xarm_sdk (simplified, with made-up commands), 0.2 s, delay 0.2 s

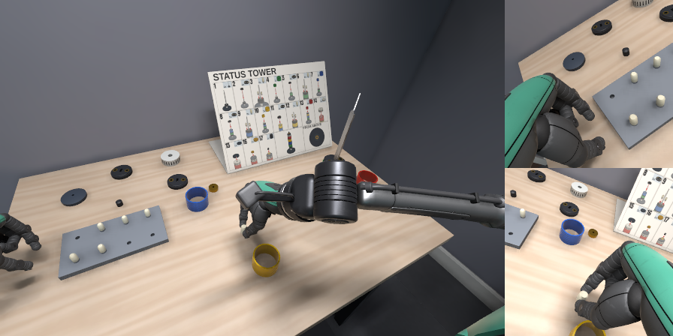R 417 -139 875, 1 30 -95, 100 -3 0, 1, tips 15 34 125, 16 56 126, 7 44 64, -10 42 58, -21 42 53. L 513 251 827, -2 -29 -96, -100 8 0, 13, tips 15 -27 125, 16 -67 126, 6 -43 74, -10 -40 66, -22 -39 60. Base. Head -21 31. Camera 161 -32 1259, 70 -30 -65, -35 -94 6
right.set_servo_cartesian([416.9, -138.6, 875.2, 179.7, -17.4, 88.3])
right.set_gripper_position(8)
right.move_thumb(15.0, 34.4, 124.8)
right.move_index(15.9, 56.4, 125.8)
right.move_middle(6.8, 44.1, 64.1)
right.move_ring(-9.9, 41.5, 58.1)
right.move_little(-21.4, 41.5, 52.6)
left.set_servo_cartesian([513.2, 251.0, 827.1, -179.7, -16.8, -94.5])
left.set_gripper_position(112)
left.move_thumb(15.2, -27.3, 124.7)
left.move_index(15.5, -66.5, 125.9)
left.move_middle(6.3, -43.4, 74.1)
left.move_ring(-9.9, -40.1, 66.2)
left.move_little(-21.7, -38.8, 59.9)
base.move(0.0, 0.0, 0.0)
head.move(-20.7, 30.9)

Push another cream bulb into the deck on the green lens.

right.set_servo_cartesian([419.1, -246.7, 895.1, 179.8, -17.2, 89.2])
right.set_gripper_position(0)
right.move_thumb(16.0, 42.9, 122.6)
right.move_index(17.9, 47.9, 123.7)
right.move_middle(6.7, 44.1, 64.0)
right.move_ring(-10.2, 41.1, 58.2)
right.move_little(-20.4, 40.7, 53.3)
left.set_servo_cartesian([513.4, 251.2, 826.9, -179.8, -16.8, -94.5])
left.move_thumb(15.3, -27.4, 124.7)
left.move_index(15.4, -66.7, 125.9)
left.move_middle(6.0, -43.5, 74.6)
left.move_ring(-9.9, -39.8, 66.3)
left.move_little(-21.5, -38.8, 60.0)
head.move(-20.6, 30.8)
